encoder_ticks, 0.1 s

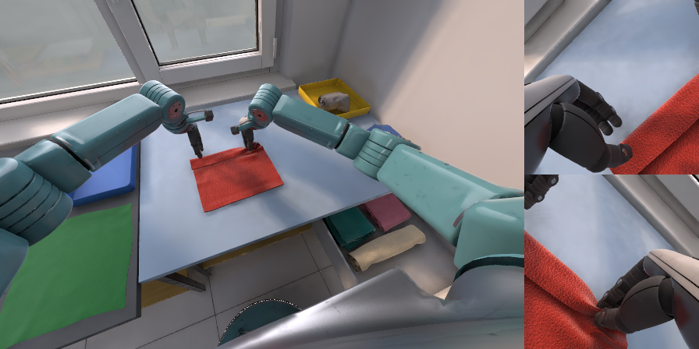R joints 71 25 -58 80 39 -73 43, 653 -141 730, -12 4 -99, 99 6 -12, 0, tips 15 37 126, 21 52 126, 5 52 126. L joints 92 5 -84 53 62 -69 50, 664 22 750, -26 -4 -96, -96 5 26, 24, tips 15 -27 124, 21 -67 126, 4 -66 125. Torso joints 164. Base. Head -20 54. Camera 202 -25 1205, 55 -20 -81, -34 -94 0
2853,2334,1387,2963,2486,1212,2537,0,15,37,126,21,52,126,5,52,126,3092,2105,1093,2656,2748,1263,2615,24,15,-27,124,21,-67,126,4,-66,125,164,0,0,2048,1819,2668

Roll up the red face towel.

2852,2334,1387,2962,2486,1213,2537,0,16,58,119,20,38,121,5,46,123,3080,2126,1075,2711,2701,1284,2673,24,15,-27,125,21,-67,126,4,-66,125,164,0,0,2048,1820,2668
